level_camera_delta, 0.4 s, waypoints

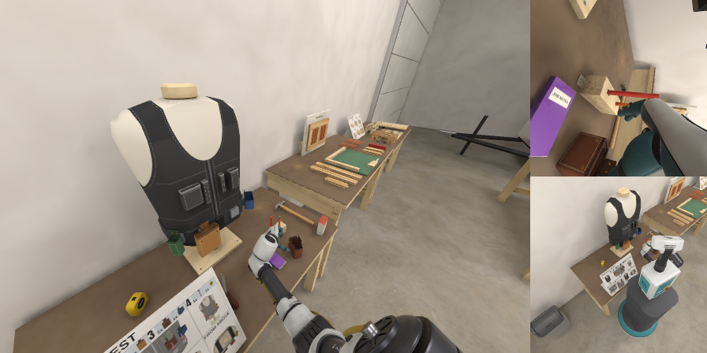R 83 700 577, 67 69 28, -40 2 91, 96, tips 15 -12 123, 24 105 124, 6 106 125, -10 40 66, -21 39 60. Base. Head -35 30. Camera 816, 0 51 86, 100 0 0

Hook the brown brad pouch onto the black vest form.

R540533513504515494500t500500500m500499500r500500500l500500500 B500500500 E499500
